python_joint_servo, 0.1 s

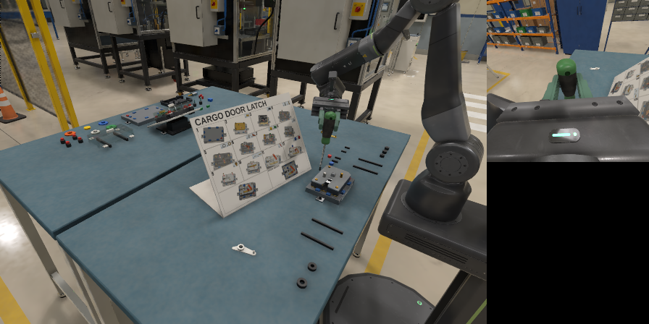R joints 5 31 94 62 103 -131, 387 130 234, -37 90 -25, 93 38 0, 32. Torso joints 487. Base. Camera 141 887 553, 51 -69 -52, -80 -60 2
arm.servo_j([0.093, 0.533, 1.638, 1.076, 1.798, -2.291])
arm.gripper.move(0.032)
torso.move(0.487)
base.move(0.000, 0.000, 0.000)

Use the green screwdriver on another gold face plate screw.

arm.servo_j([0.018, 0.583, 1.572, 1.028, 1.863, -2.313])
arm.gripper.move(0.000)
